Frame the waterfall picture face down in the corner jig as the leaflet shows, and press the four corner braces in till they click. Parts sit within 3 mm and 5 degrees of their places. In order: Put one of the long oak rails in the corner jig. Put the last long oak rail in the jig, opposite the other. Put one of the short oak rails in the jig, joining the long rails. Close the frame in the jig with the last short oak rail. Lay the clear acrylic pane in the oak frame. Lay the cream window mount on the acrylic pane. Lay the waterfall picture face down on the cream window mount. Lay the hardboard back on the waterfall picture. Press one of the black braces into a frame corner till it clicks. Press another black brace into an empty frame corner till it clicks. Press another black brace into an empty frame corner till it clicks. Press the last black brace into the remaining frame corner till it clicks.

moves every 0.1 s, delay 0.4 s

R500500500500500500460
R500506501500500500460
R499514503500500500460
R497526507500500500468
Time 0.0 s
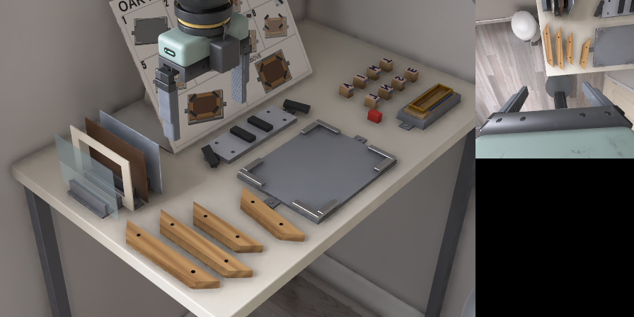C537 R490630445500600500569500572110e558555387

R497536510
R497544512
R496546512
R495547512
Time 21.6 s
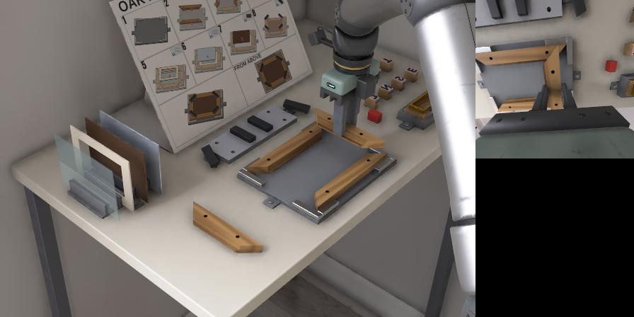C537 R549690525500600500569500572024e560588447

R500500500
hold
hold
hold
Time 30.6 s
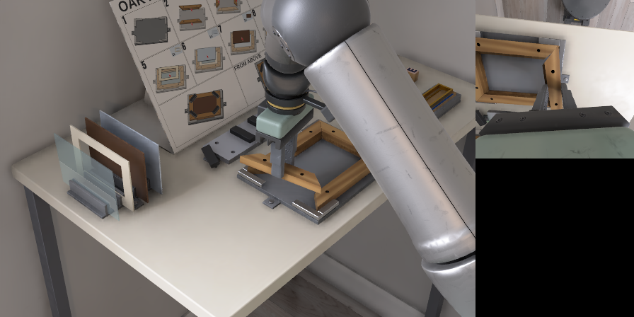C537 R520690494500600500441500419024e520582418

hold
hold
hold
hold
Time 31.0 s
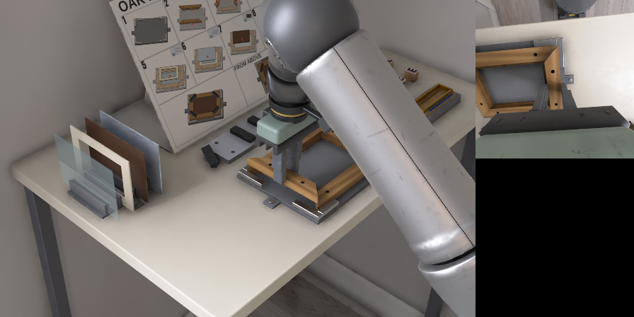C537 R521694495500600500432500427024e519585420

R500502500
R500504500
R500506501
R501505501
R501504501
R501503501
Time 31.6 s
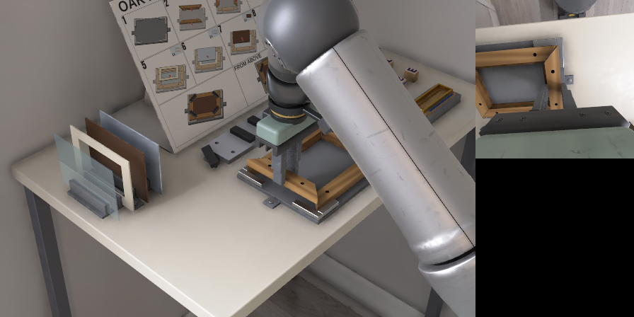C537 R521695495500600500432500427024e519585420

R501503501
R501503501
R500503500
R499502499
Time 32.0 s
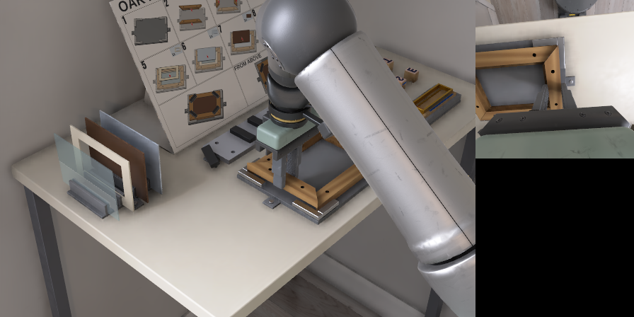C537 R521697496500600500432500427024e518587421

R499502499
R500503499
R500503500
R500503500500500500500
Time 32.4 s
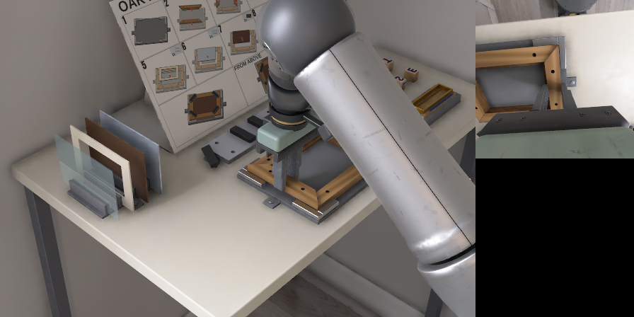C537 R521698496500600500432500427024e518587422

hold
hold
R500501500500500500513
hold
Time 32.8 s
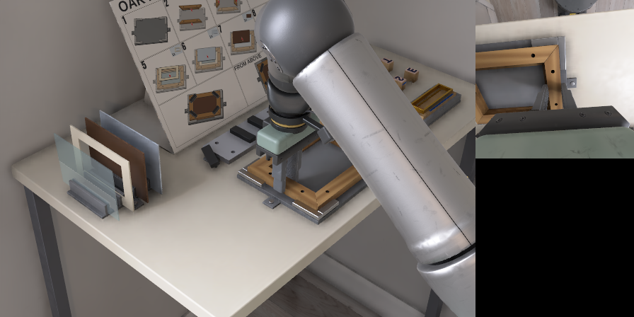C537 R521699496500600500432500427024e518588422

hold
hold
hold
hold
R499490500500499500500
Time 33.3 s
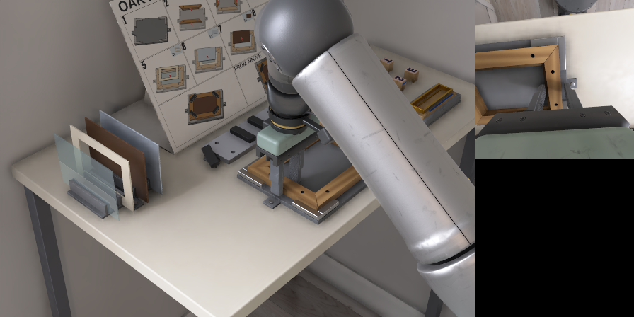C537 R521700496500600500432500427037e518588423

R496479500500496500500
R487471499500487500500
R478469498500476500500
R470473496500467500500
R465478497500462500500
R463481497500460500500
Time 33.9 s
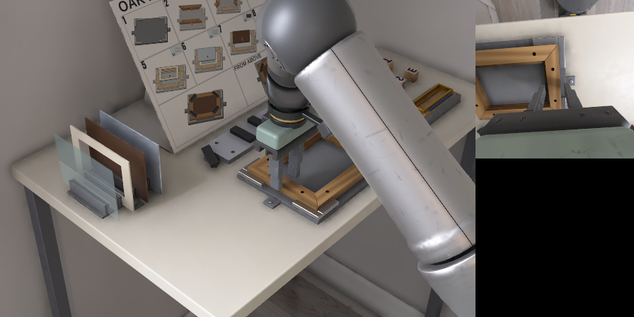C537 R520695496500600500434500425037e519586421

R462482496500460500500
R462483497500460500500
R462484497500460500500
R463486497500460500500
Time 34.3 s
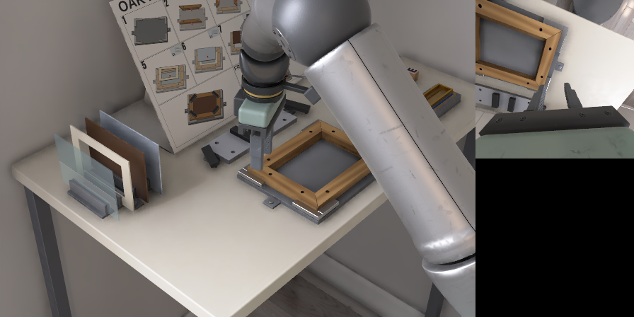C537 R508683494500600500475500403037e521581416

R463488496500460500500
R463490497500460500500
R463492497500460500500
R463494496500460500500
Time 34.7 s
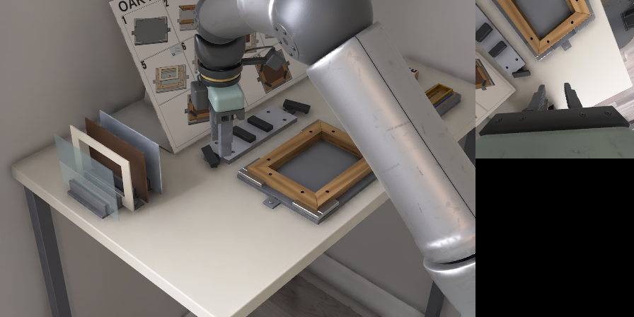C537 R491676493500600500536500407037e521580415

R463496497500460500500
R463498497500459500500
R462500497500460500500
R462501496500460500500
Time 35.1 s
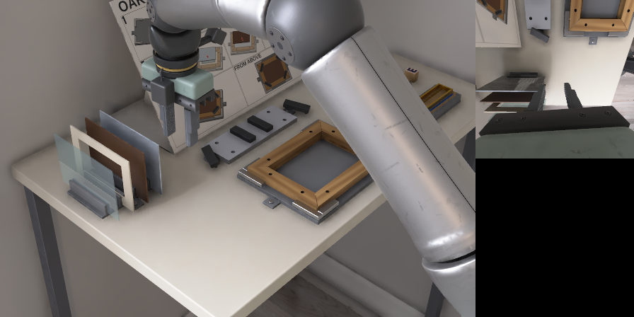C537 R475671491500600500584500445037e519583418

R463501497500460500500
R465501497500461500500
R467502497500464501500
R475502498500473501500
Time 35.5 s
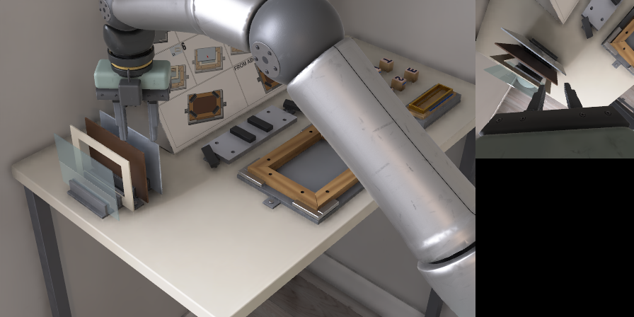C537 R458670489500600500600500505037e514591422

R483501499500482500500
R491500499500490500500
hold
hold
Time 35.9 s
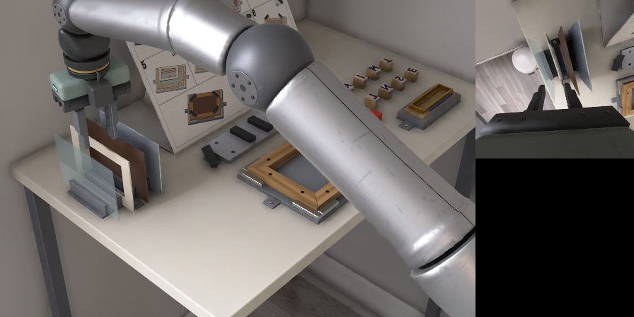C537 R442670488500600500580500560037e508603426

hold
hold
R500508500500500500479
R500517500
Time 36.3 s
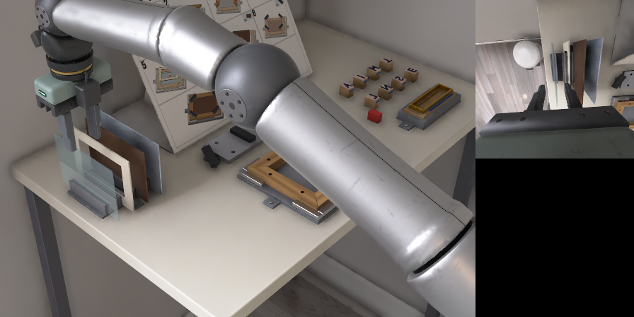C537 R438670487500600500568500573037e506608428

R500519500
R500516500
R500509499
hold
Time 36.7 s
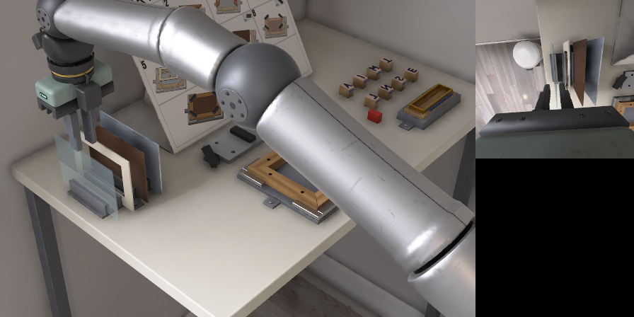C537 R438673487500600500568500573016e506608428

R500500500
hold
hold
hold
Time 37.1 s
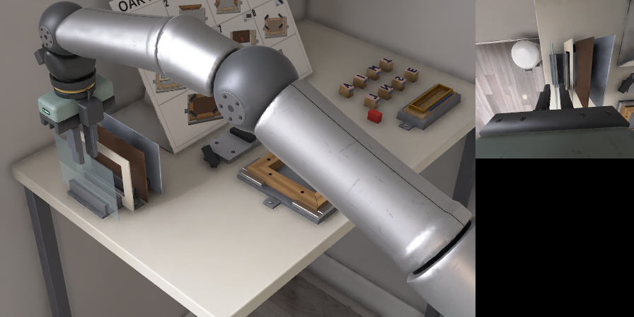C537 R438678487500600500568500573016e505609428

R500500500500500500494
hold
R500500500500500500497
hold
R500500500500500500497
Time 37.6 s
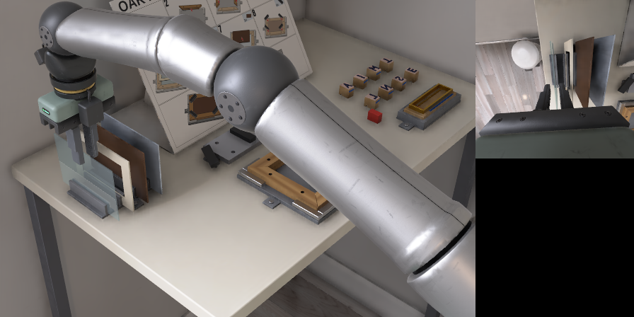C537 R438678487500600500568500573016e505609428

hold
hold
hold
R500494500500500500497
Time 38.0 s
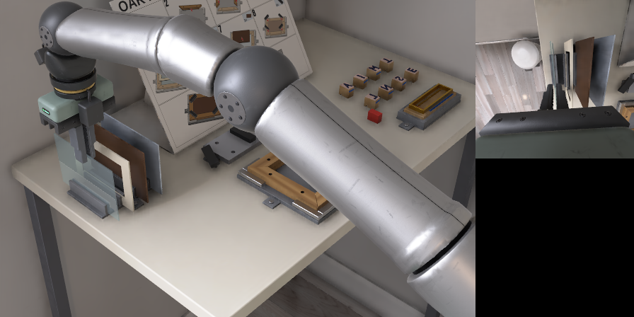C537 R438678487500600500568500573005e505609428

R500485500500500500504
R505480494500500500490
R516480483
R527483474499500500504
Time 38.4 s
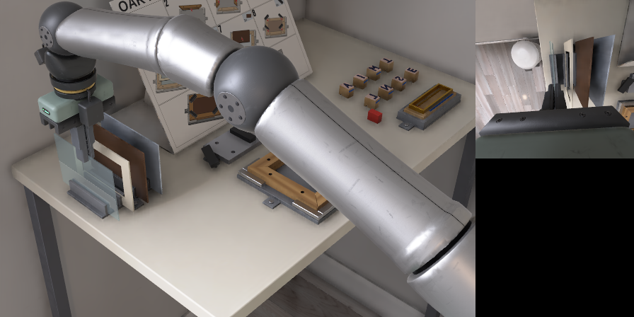C537 R438678487500600500568500573001e505609428

R534488469499500500490
R536493466
R536493464500500500500
R538494467500502501500e528463471
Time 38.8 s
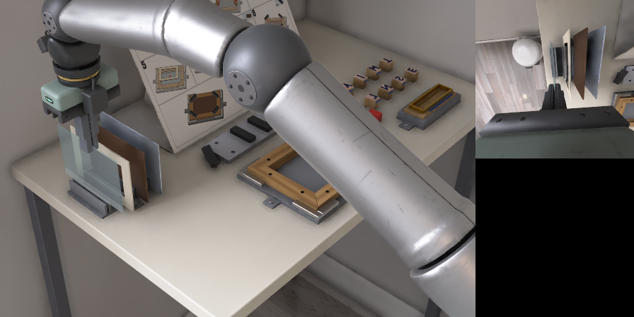C537 R442670482500600500568500573001e508601425

R541496472499505502500
R544498482497510504500
R546500497495516507500
R545502510495521510500
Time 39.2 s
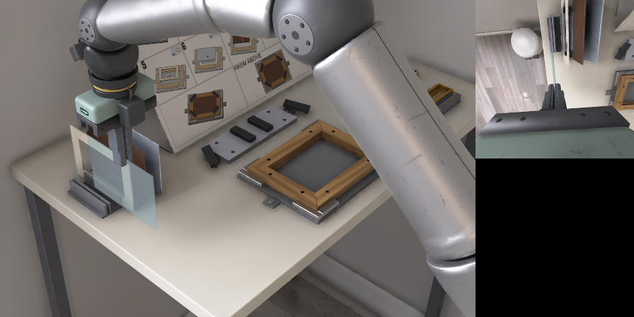C537 R458667468499600500568500573001e521579413

R541504520494524512500
R539505525494525513500
R539505527495525513500
R540504527496525513500
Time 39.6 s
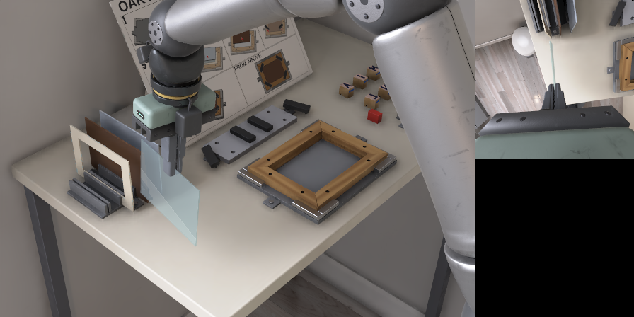C537 R476666462492600497578508562001e536567405

R540504529498525513500
R540505530500525514500
R539504529501525514500
R539503529502525513500
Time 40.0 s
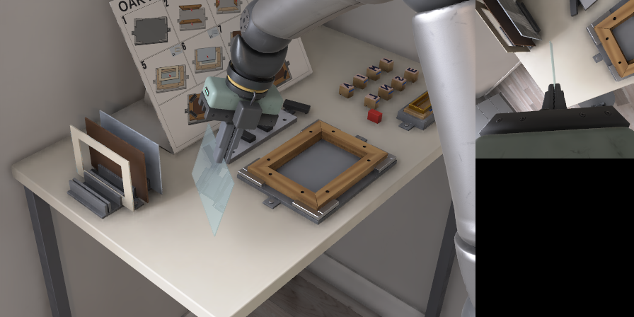C537 R496668474469595497592531523001e547563408

R538503529503524513500
R538503529504524512500
R538503529505523512500
R537505527505522512500
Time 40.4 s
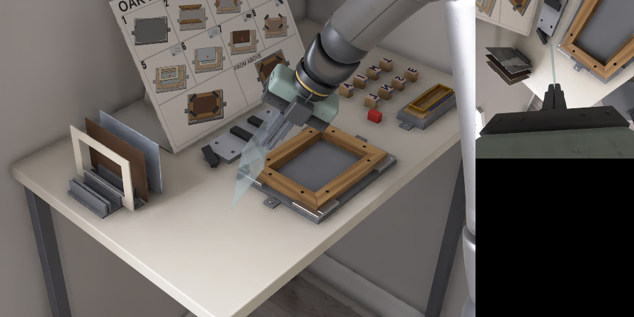C537 R511670485453587510587548491001e557562411

R535509526504521511500
R527513520503517508500
R514516510502509504500
R505513503501503502500
